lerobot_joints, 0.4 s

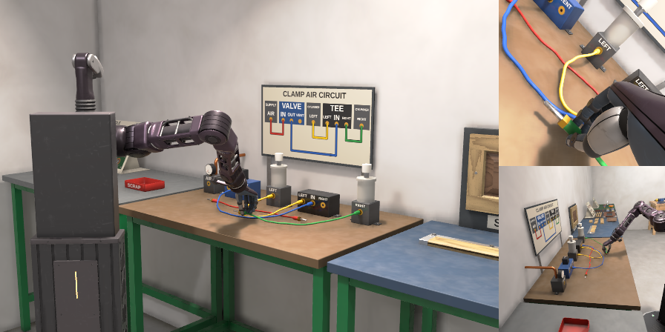R joints 66 127 -109 122 25 -23 79, 210 -522 36, 8 -3 -100, 81 -57 8, 7, tips 13 28 105, 17 50 106, 3 46 105, -11 44 103, -24 43 92. Torso joints 686. Base. Camera -1894 -470 549, 99 -3 -16, -3 -100 0
{"j1.pos": 66.3, "j2.pos": 127.3, "j3.pos": -108.6, "j4.pos": 122.0, "j5.pos": 24.9, "j6.pos": -22.7, "j7.pos": 79.0, "grip.pos": 9, "thumb_x.pos": 13.3, "thumb_y.pos": 28.4, "thumb_z.pos": 104.9, "index_x.pos": 16.9, "index_y.pos": 50.0, "index_z.pos": 106.0, "middle_x.pos": 2.8, "middle_y.pos": 46.2, "middle_z.pos": 105.0, "ring_x.pos": -10.8, "ring_y.pos": 43.7, "ring_z.pos": 102.8, "little_x.pos": -23.5, "little_y.pos": 43.4, "little_z.pos": 92.1, "t1.pos": 685.6, "forward.pos": 0.0, "left.pos": 0.0, "turn_left.pos": 0.0}

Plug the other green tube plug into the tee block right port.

{"j1.pos": 84.2, "j2.pos": 137.8, "j3.pos": -116.7, "j4.pos": 127.6, "j5.pos": 9.0, "j6.pos": -24.9, "j7.pos": 79.0, "grip.pos": 0, "thumb_x.pos": 15.3, "thumb_y.pos": 50.4, "thumb_z.pos": 95.9, "index_x.pos": 16.8, "index_y.pos": 37.8, "index_z.pos": 101.3, "middle_x.pos": 3.3, "middle_y.pos": 41.2, "middle_z.pos": 102.7, "ring_x.pos": -10.4, "ring_y.pos": 41.2, "ring_z.pos": 101.7, "little_x.pos": -23.5, "little_y.pos": 42.4, "little_z.pos": 92.1, "t1.pos": 685.7, "forward.pos": -0.1, "left.pos": 0.0, "turn_left.pos": 0.0}
